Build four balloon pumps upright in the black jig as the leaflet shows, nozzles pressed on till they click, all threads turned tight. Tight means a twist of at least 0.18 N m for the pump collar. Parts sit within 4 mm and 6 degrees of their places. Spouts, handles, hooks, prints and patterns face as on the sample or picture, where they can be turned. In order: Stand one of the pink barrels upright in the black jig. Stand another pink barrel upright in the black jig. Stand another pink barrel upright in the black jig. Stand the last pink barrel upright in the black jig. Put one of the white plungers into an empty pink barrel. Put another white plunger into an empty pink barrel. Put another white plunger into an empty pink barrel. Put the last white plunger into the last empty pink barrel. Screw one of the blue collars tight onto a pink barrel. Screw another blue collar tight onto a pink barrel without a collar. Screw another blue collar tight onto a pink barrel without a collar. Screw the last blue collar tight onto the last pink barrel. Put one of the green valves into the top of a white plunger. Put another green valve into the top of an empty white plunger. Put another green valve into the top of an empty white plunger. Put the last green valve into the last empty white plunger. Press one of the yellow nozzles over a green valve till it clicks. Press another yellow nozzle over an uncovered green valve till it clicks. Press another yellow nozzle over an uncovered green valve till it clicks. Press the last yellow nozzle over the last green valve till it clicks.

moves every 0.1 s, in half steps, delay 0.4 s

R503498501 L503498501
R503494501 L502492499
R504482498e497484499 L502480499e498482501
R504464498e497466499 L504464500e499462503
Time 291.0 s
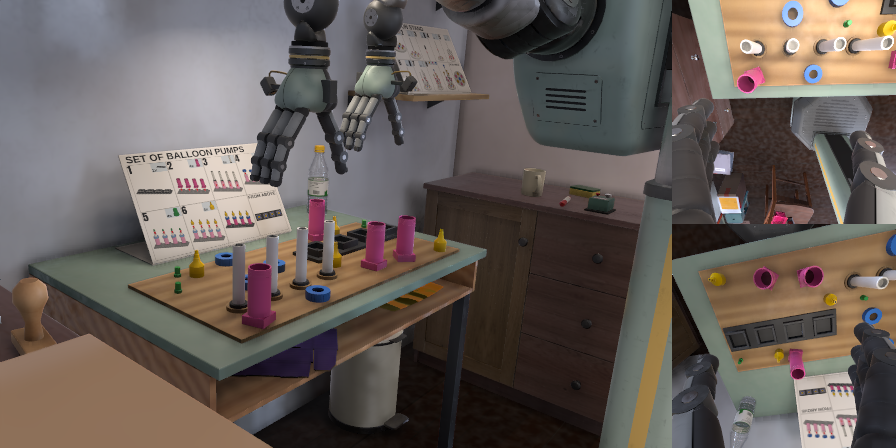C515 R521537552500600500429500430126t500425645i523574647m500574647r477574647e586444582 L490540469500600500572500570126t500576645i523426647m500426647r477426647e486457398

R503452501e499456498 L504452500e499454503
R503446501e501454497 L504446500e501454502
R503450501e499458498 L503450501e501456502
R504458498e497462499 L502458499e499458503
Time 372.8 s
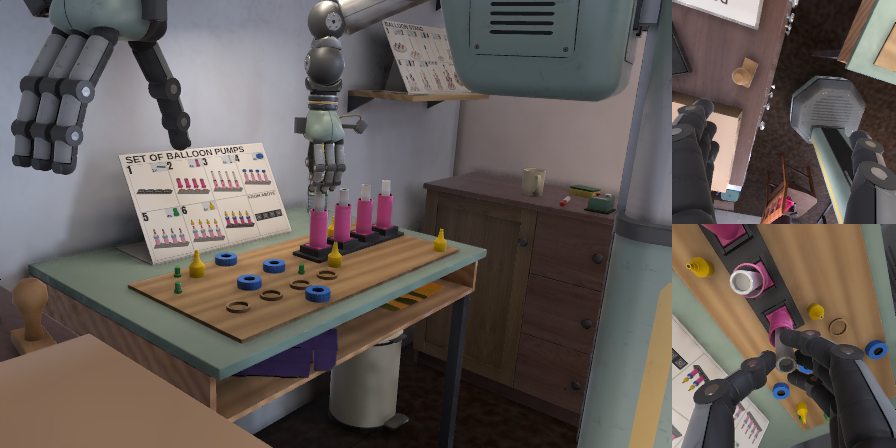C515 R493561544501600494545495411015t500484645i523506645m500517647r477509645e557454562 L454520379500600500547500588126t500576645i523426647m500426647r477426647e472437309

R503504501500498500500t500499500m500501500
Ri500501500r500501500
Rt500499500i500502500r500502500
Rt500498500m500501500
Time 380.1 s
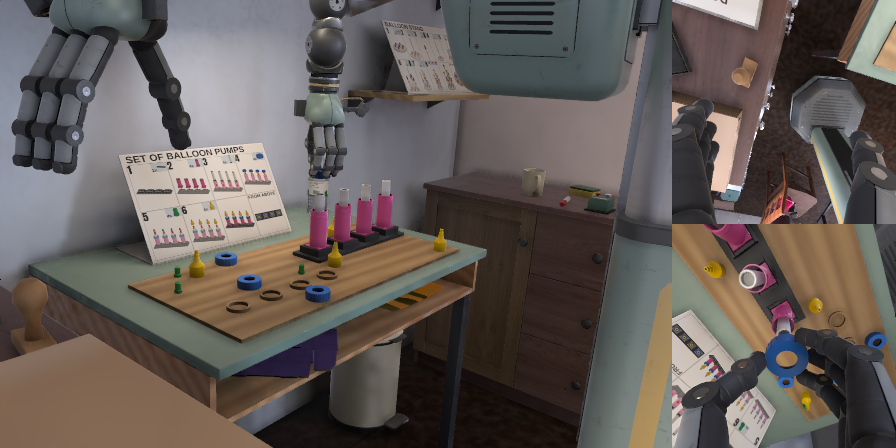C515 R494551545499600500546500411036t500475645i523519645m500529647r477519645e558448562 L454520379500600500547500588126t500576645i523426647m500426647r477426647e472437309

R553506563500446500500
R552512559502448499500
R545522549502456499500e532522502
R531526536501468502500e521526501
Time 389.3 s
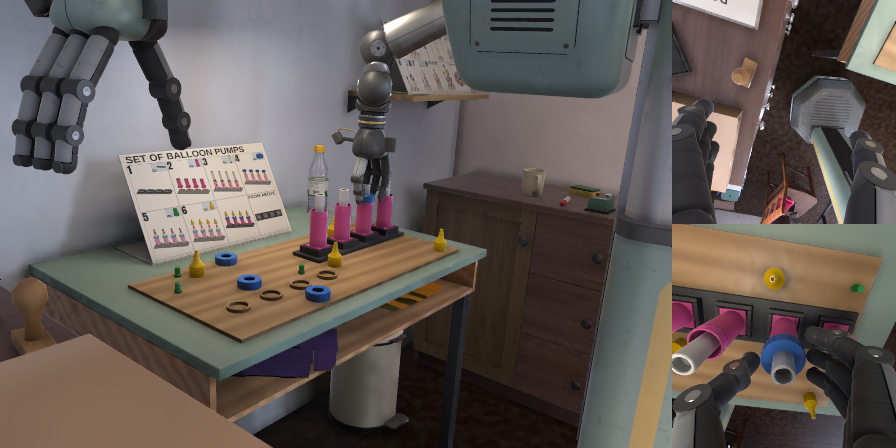C515 R518570574498600500541501591043t500468645i523528647m500529646r477528646e582459566 L454520379500600500547500588126t500576645i523426647m500426647r477426647e472437310

R502500499500526500500t500516495i500492498m500491498r500493498
R499500498500554500500t500513497m500490498
R499498498500580500500i500495499m500486497r500496500
R502498499498596501500t500508499i500497500m500489498r500498501
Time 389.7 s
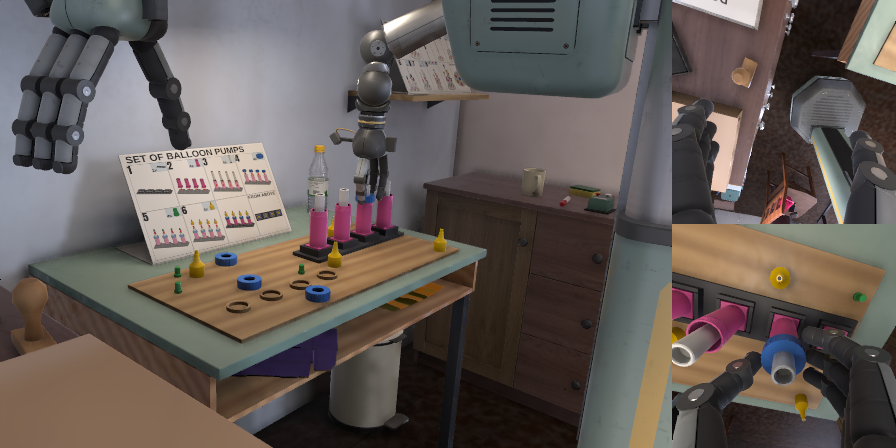C515 R518570573498600500536501593039t500470645i523526646m500527647r477526646e582459566 L454520379500600500547500588126t500576645i523426647m500426647r477426647e472437310

R502498499498604501500t500505499i500498500m500490498r500501501e500504500 Le500498504
R502498499497604499500t500503500i500500501m500492499r500503501
R501500497497604499500t500501500i500501501m500493499
R502500499500606500500t500501500i500502500m500494499r500503501
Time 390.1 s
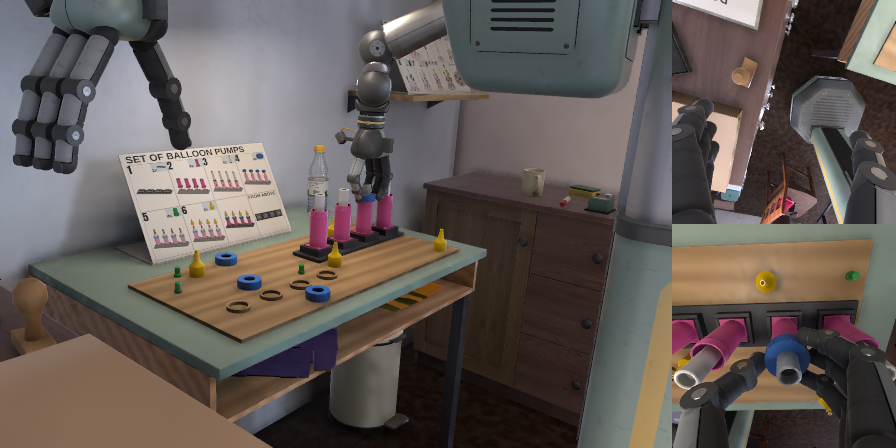C515 R518570573499600500567501574036t500475644i523521645m500529647r477519644e582460566 L454520379500600500547500588126t500576645i523426647m500426647r477426647e472437310

R502500499500604500500t500500499i500502500r500503501
R504500498498606501500t500500499m500495499e496504502
R502500499497606499500t500501500r500502500
R502500499497606499500m500495499r500501500
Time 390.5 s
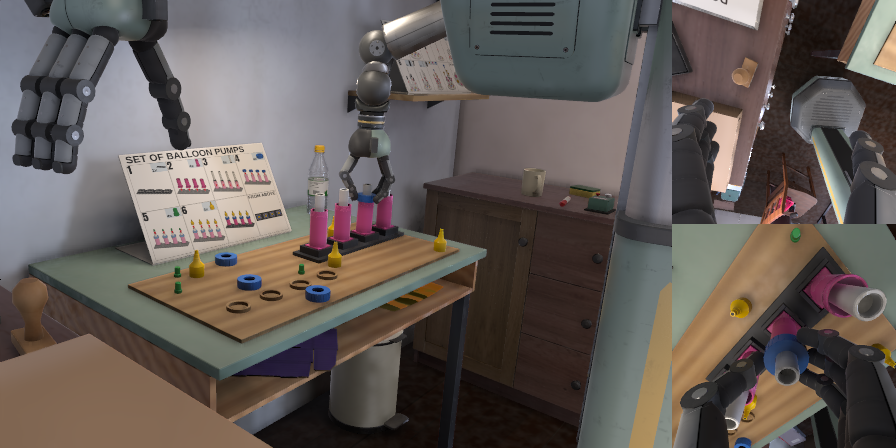C515 R518570573499600499600501503037t500474645i523521646m500529647r477520646e583462566 L454520379500600500547500588126t500576645i523426647m500426647r477426647e472437310

R502500499500604500500t500506499i500499500m500494499r500499499
R502498499500604500500t500507499i500498500m500494499r500498500
R502498499498604501500
R502500499497604499500r500499500e496504500
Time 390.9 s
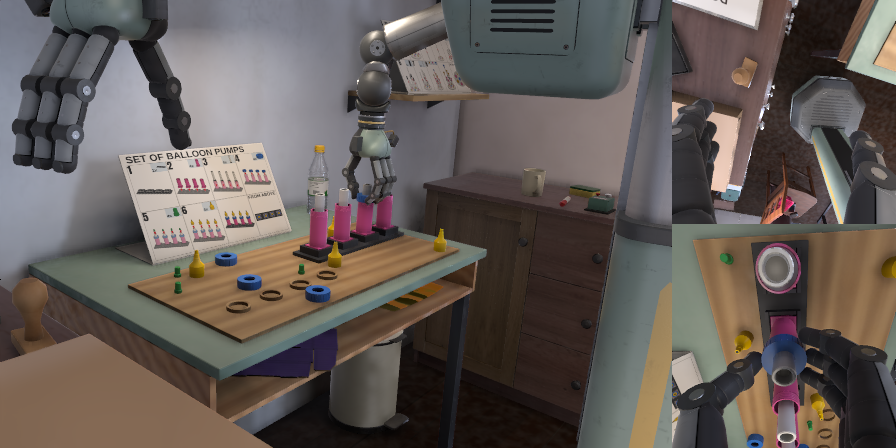C515 R518570573499600499572501431038t500471644i523523646m500527647r477523646e584463566 L454520379500600500547500588126t500576645i523426647m500426647r477426647e472436310

R502500499499604498500t500503499m500495499
R501498497500606500500t500502500i500501500r500501500
R501498497498606501500t500501500i500502500m500495499
R502500499498604501500t500501500m500496499r500502500
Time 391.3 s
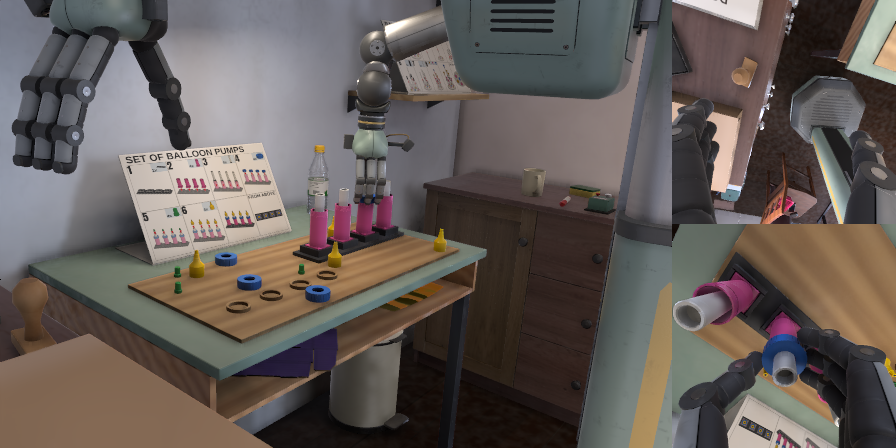C515 R518570574498600500501500400037t500472645i523521646m500527647r477522646e585465565 L454520379500600500547500588126t500576645i523426647m500426647r477426647e472436310

R502500499499606498500e494500501
R502498499499606498500t500501500
R499498498498604501500
R501500497498604501500t500502499
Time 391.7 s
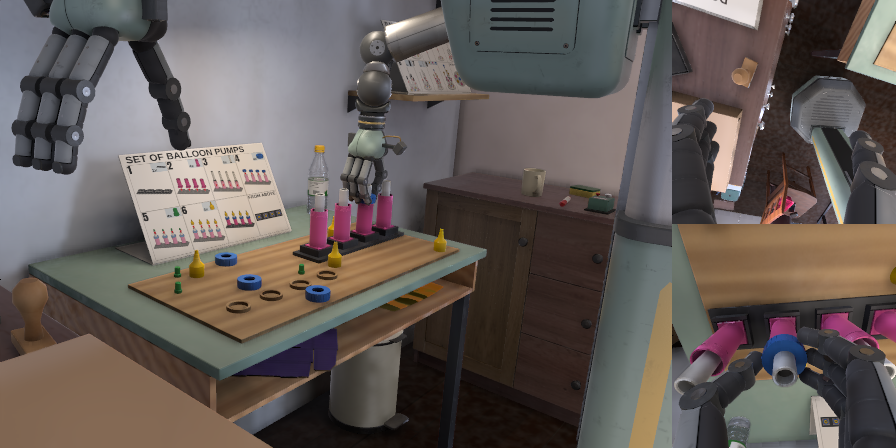C515 R518570573498600500429498430038t500472645i523522646m500527647r477522646e586467565 L454520379500600500547500588126t500576645i523426647m500426647r477426647e472436310

R502500499500604500500t500503499
R502500499500604500500
R502498499497608499500t500504499i500499500m500495499r500499500e496504500
R502498499497602499500m500496499
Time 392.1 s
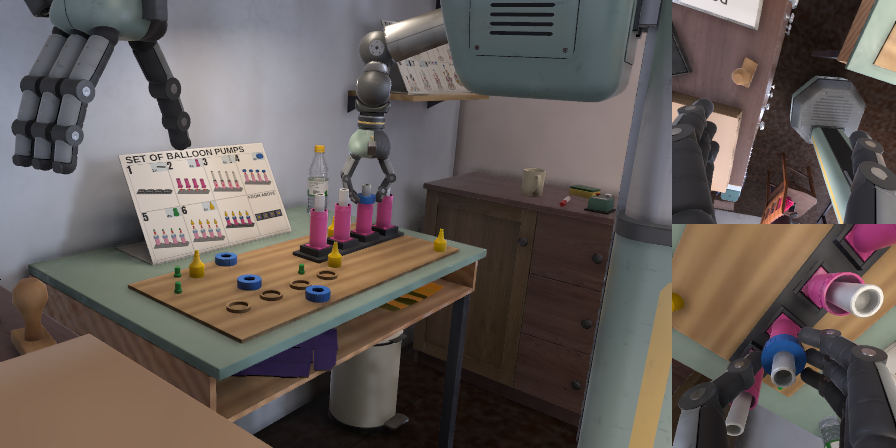C515 R518570573498600500400498502038t500471645i523523646m500527647r477523646e586467565 L454520379500600500547500588126t500576645i523426647m500426647r477426647e472437310

R501498497500588500500t500501500m500499500
R501498497500568500500t500499500i500501500m500501500r500501500
R502498499500538500500i500502500r500502500
R502500499500514500500t500498500m500501500
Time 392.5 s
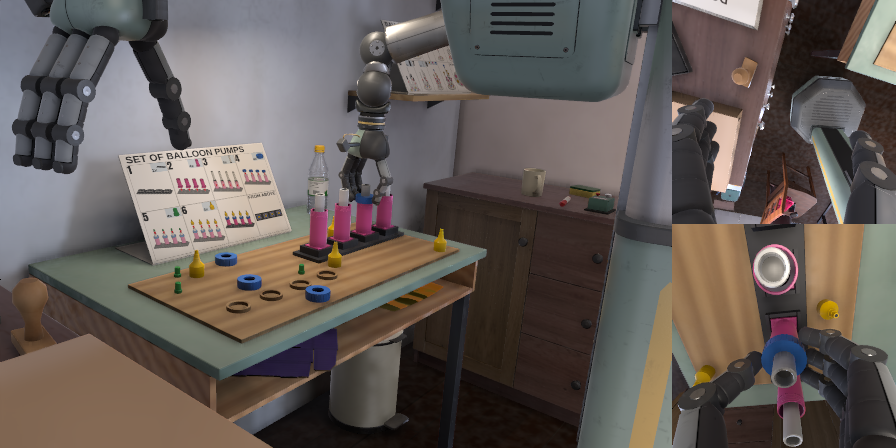C515 R518570574498600500432499573038t500471645i523523646m500527647r477523646e586469565 L454520379500600500547500588126t500576645i523426647m500426647r477426647e472437310

Ri500502500m500501500r500502500
Rt500496500i500504500m500503500r500504500
Ri500505500m500505500r500505500
R502498499500496500500m500504500
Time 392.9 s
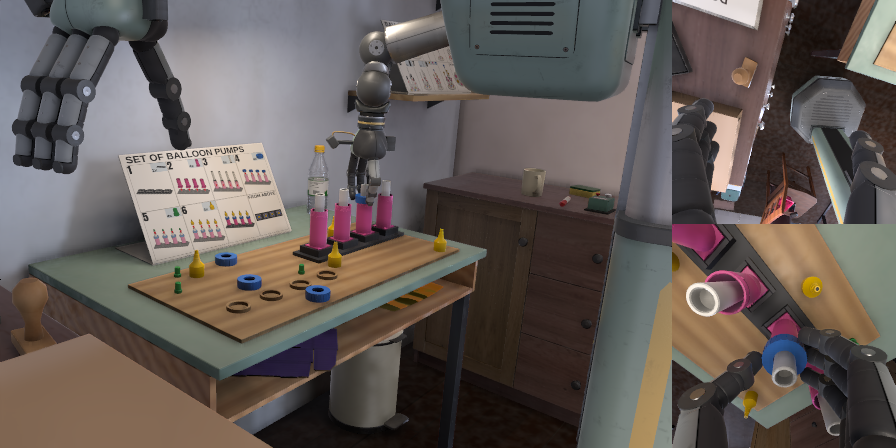C515 R518571573499600500476500597041t500471645i523523646m500529647r477524646e586470565 L454520379500600500547500588126t500576645i523426647m500426647r477426647e472437310

R500498500500476500500i500505500m500501500r500504500
R500498500500450500500m500499500r500503500e494492501
R499498498500424500500
R499498498501404502500
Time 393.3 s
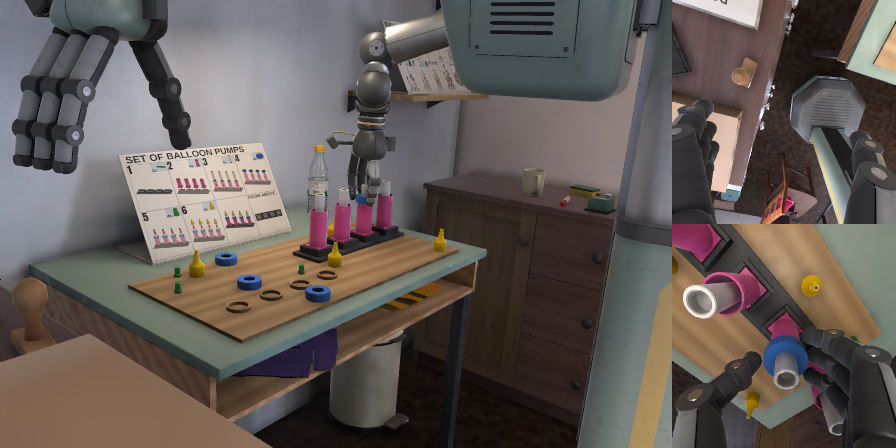C515 R518571573499600500477500597046t500468645i523527646m500531647r477527646e586470565 L454520379500600500547500588126t500576645i523426647m500426647r477426647e472437310

R502498499501398502500
R504498498502394499500
R502498499502394499500e494490501
R502498499500396500500
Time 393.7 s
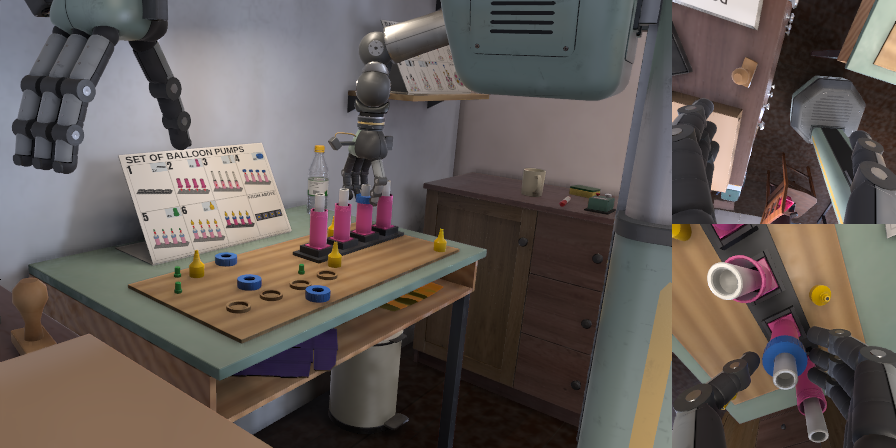C515 R518571574499600500444500583048t500467645i523531646m500532647r477531646e585469565 L454520379500600500547500588126t500576645i523426647m500426647r477426647e472436310

R500498500501396502500
R502500499503396501500
R502498499502394499500
R502498499502394499500e494490501
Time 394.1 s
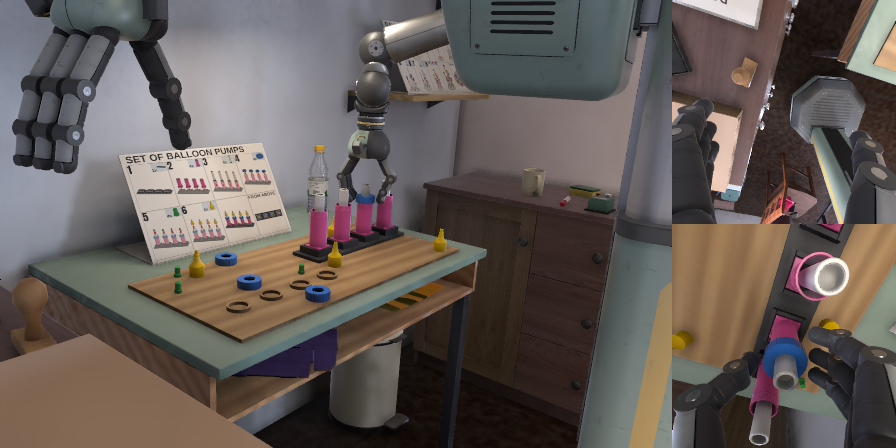C515 R518571573499600500402499518048t500467645i523531646m500532647r477531646e585468565 L454520379500600500547500588126t500576645i523426647m500426647r477426647e472437310

R502498499500396500500
R501498497500396500500
R501498497503396501500
R500498500503394501500
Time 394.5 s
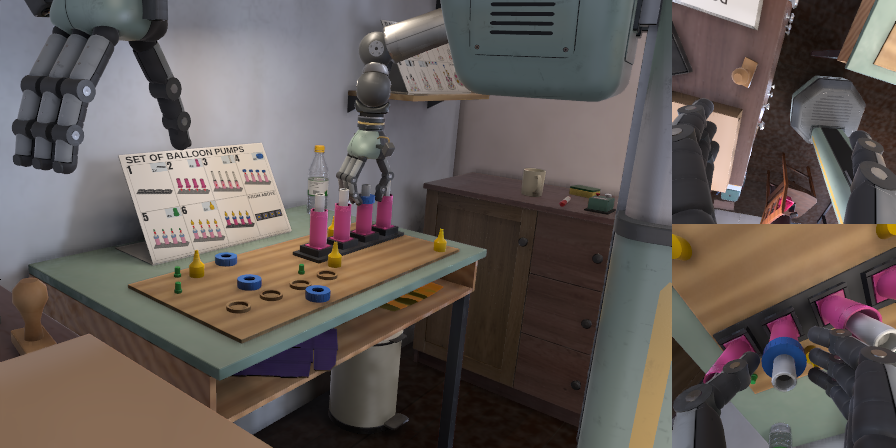C515 R518571574499600500418499442048t500467645i523531646m500532647r477531646e585467565 L454520379500600500547500588126t500576645i523426647m500426647r477426647e472437310

R502498499500394500500e489490501
R502498499500394500500 Le496498502
R502498499503396501500
R502500499503396501500
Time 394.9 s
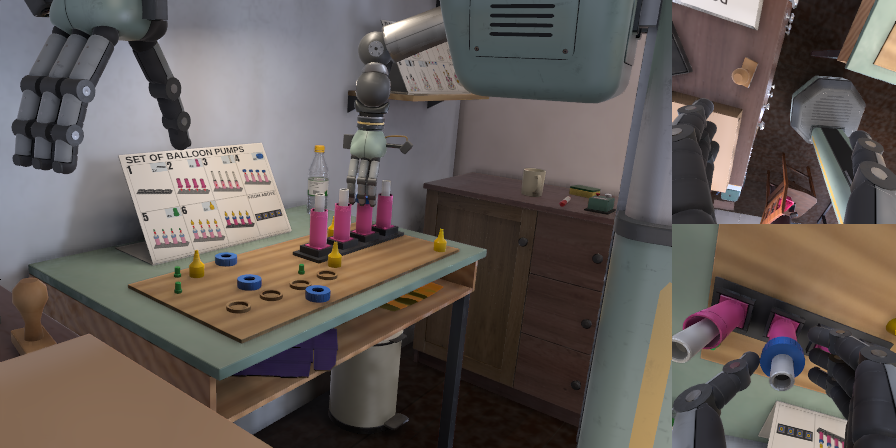C515 R518571573499600500484500401048t500467645i523531646m500532647r477531646e584466566 L454520379500600500547500588126t500576645i523426647m500426647r477426647e472437310

R502496499502394499500e494488501
R502498499502396499500
R500498500500396500500
R502498499500396500500
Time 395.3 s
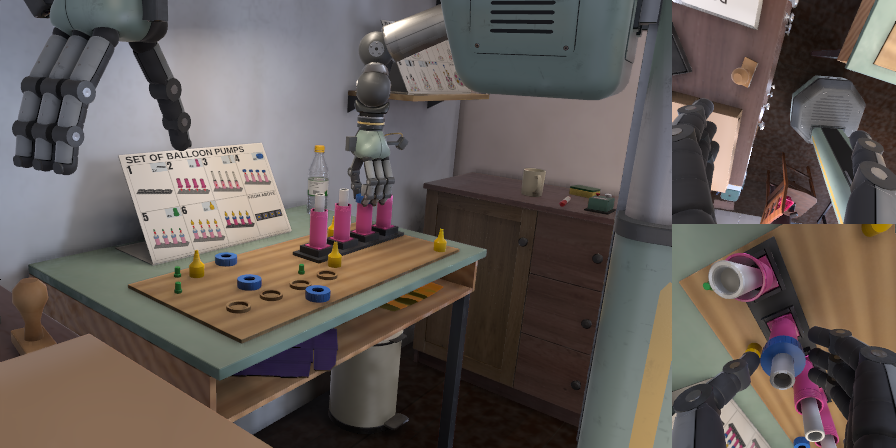C515 R518571573499600500560501420048t500467645i523531646m500532647r477531646e584464566 L454520379500600500547500588126t500576645i523426647m500426647r477426647e472437310

R502498499500396500500e491488500
R502498499503396501500
R500498500503396501500
R504500498500396500500t500501500i500499501m500498500r500499501
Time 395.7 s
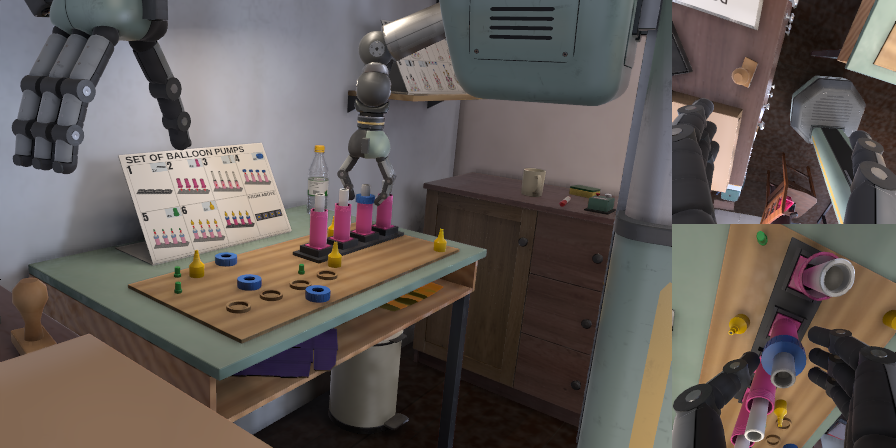C515 R518571574499600500599501488048t500467645i523531646m500532647r477531646e583462566 L454520379500600500547500588126t500576645i523426647m500426647r477426647e472438309

R501498497500412500500t500505500i500496501m500495500r500496501
R502498499500432500500m500495500r500495500
R502498499500460500500t500505500i500495500m500495500r500495500
R500498500501484502500t500504499i500497499m500498499r500497499
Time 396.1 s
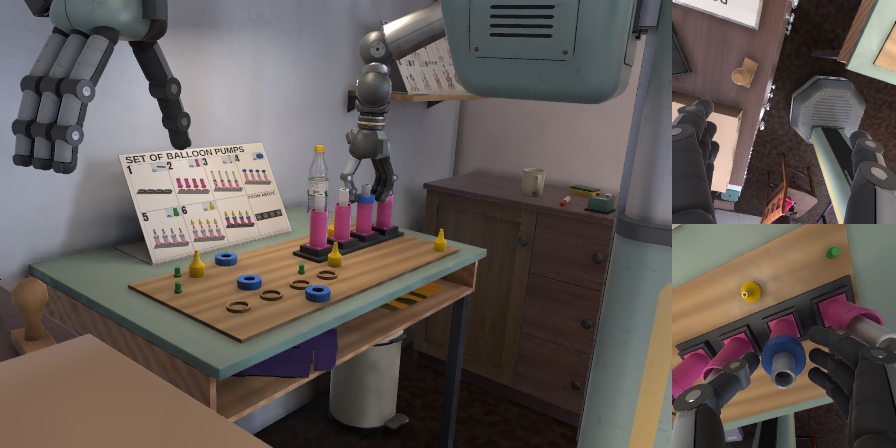C515 R518571574499600500578501562048t500467645i523531646m500532647r477531646e582461566 L454520379500600500547500588126t500576645i523426647m500426647r477426647e472437309

Rt500510498i500495499m500495499r500495499
Rt500515495i500493498m500491498r500493498
Rt500513496
R502498499500502500500t500510497
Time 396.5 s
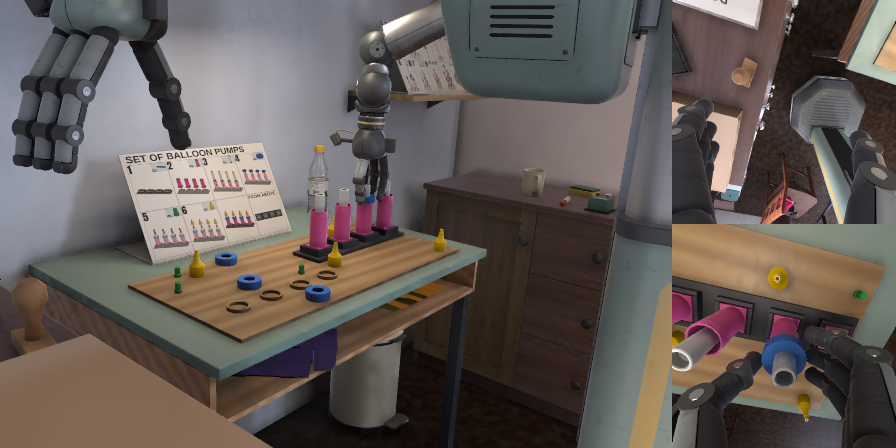C515 R518571573499600499537501593040t500471645i523528647m500528647r477527647e582460566 L454520379500600500547500588126t500576645i523426647m500426647r477426647e472438309

R501498497500520500500t500506499i500498500m500491498r500499500e494494501
R503498496500546500500t500503500i500500501m500492499r500501501
R501498497500572500500t500502500i500502501m500493499r500503501
R504500498497592499500t500501500m500494499
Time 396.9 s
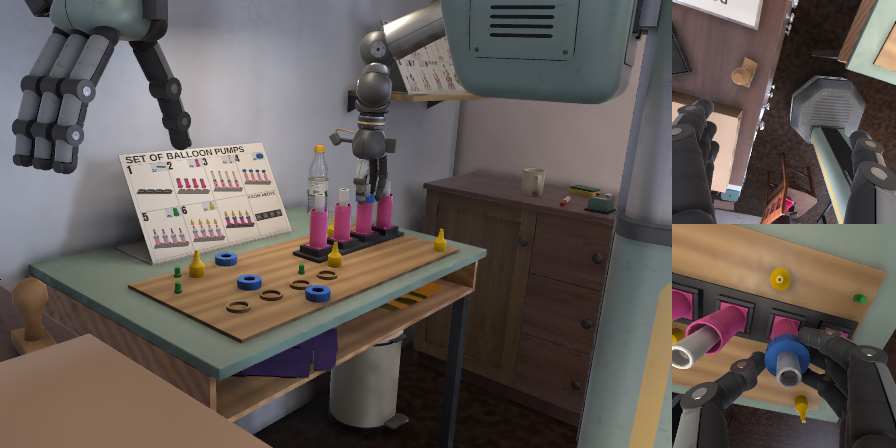C515 R518571574498600500535501594037t500475644i523522645m500530647r477521645e582460566 L454520379500600500547500588126t500576645i523426647m500426647r477426647e472438309

R502498499497600499500t500501500i500502500r500503501
R502498499498606501500t500501500m500495499
R502500499498606501500t500501500e499504503
R502500499497606499500t500501500i500501500
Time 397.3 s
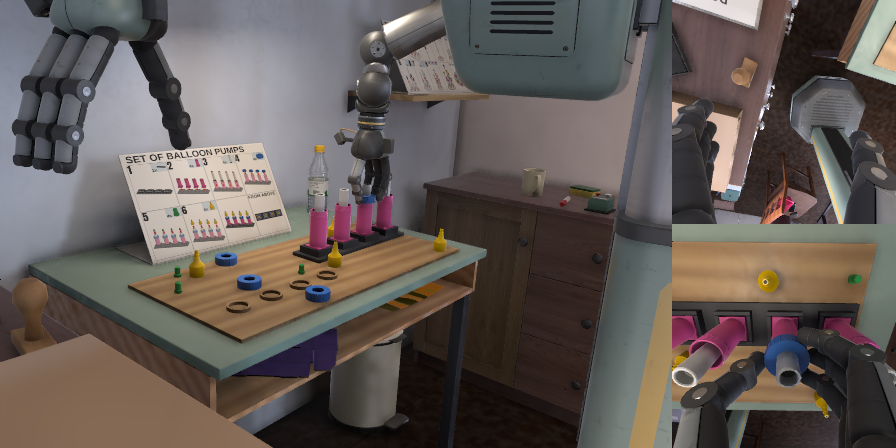C515 R518571573498600500564501577038t500474645i523522646m500530647r477521646e582460566 L454520379500600500547500588126t500576645i523426647m500426647r477426647e472437310

R502498499499606498500t500501500r500501500
R502500499500606500500
R502498499498604501500
R504498498497606499500
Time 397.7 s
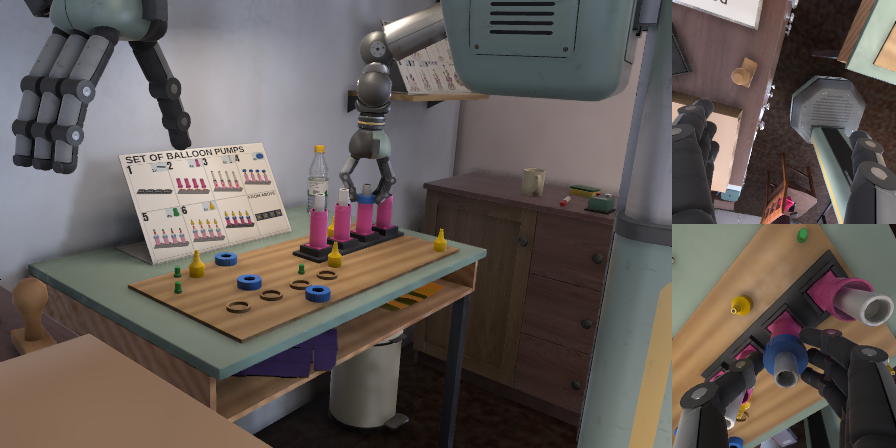C515 R518571573498600499599502510038t500473645i523524646m500529647r477524646e583462566 L454520379500600500547500588126t500576645i523426647m500426647r477426647e472437309

R503500496497606499500e494500501
R501500497498606501500
R501498497498604501500
R502500499497606499500t500503499
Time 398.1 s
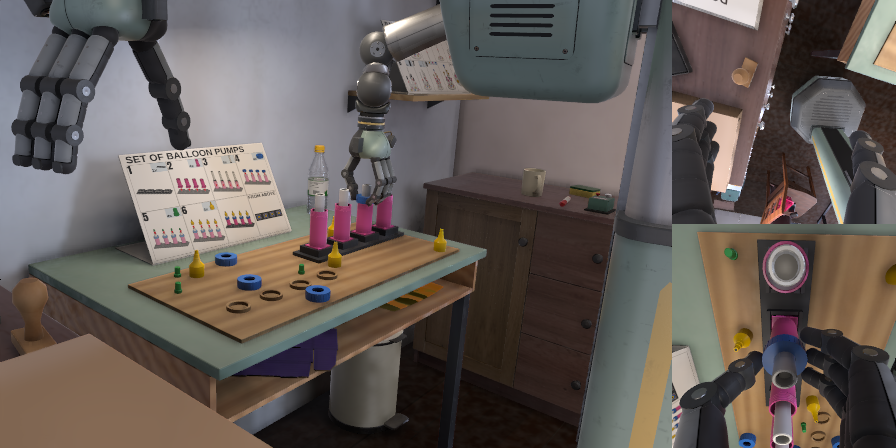C515 R518571573498600500577501436039t500472645i523524646m500528647r477524647e584464566 L454520379500600500547500588126t500576645i523426647m500426647r477426647e472437309

R502500499497604499500
R501500497497606499500
R501498497497606499500t500503499m500496499r500499500
R499498498500604500500t500505499i500499500m500495499e494500501
